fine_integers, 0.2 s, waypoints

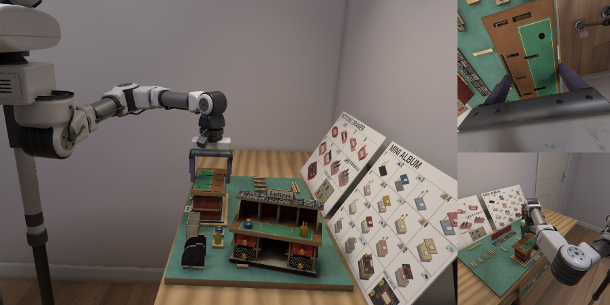R 654 70 122, 0 0 -100, -99 17 0, 95. Base. Camera 544 -921 506, 15 94 -29, 99 -15 3
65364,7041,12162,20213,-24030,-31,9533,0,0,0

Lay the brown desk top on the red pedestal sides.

65365,7040,11868,20220,-24028,-30,8541,-2,2,0
